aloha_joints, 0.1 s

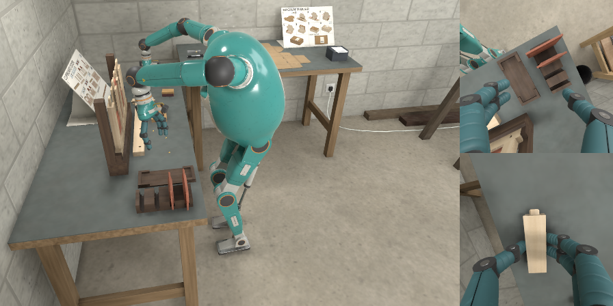R joints 58 87 -74 57 111 -63 -102, 412 -659 781, -1 -1 -100, 14 99 -1, 27, tips 0 -23 145, 12 21 146, -12 21 147. L joints 137 96 -123 114 109 -87 -85, 372 390 1004, -16 10 -98, 51 86 1, 84, tips 0 51 145, 12 -50 147, -12 -50 147. Torso joints 454. Base. Camera 325 1516 1703, -16 -81 -57, -98 19 1
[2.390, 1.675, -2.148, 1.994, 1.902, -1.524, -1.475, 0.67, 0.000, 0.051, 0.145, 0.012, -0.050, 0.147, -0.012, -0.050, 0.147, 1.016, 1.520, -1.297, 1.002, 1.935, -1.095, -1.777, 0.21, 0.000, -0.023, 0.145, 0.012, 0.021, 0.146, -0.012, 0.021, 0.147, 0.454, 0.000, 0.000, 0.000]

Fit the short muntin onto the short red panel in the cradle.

[2.390, 1.675, -2.148, 1.994, 1.902, -1.524, -1.475, 0.67, 0.000, 0.052, 0.145, 0.012, -0.051, 0.147, -0.012, -0.051, 0.146, 1.016, 1.520, -1.297, 1.002, 1.935, -1.096, -1.778, 0.12, 0.000, -0.013, 0.142, 0.012, 0.015, 0.144, -0.012, 0.014, 0.145, 0.454, 0.000, 0.000, 0.000]
